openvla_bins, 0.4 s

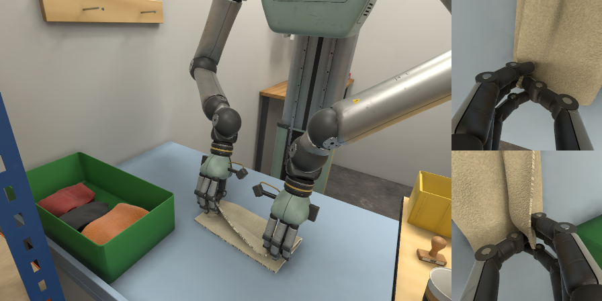R -41 153 750, -19 98 10, -61 -4 -79, 0, tips 0 -1 142, 23 -2 143, 0 14 148, -23 -3 143. L 121 226 623, -22 95 24, 55 -9 83, 0, tips 0 2 142, 23 1 143, 0 -13 149, -23 2 144. Base. Camera 506, 5 -90 -44

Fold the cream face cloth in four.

127 131 129 128 128 128 0 128 128 128 128 128 128 128 128 128 128 128 128 127 130 129 127 128 129 0 128 128 128 128 128 128 128 128 128 128 128 128 128 128 128
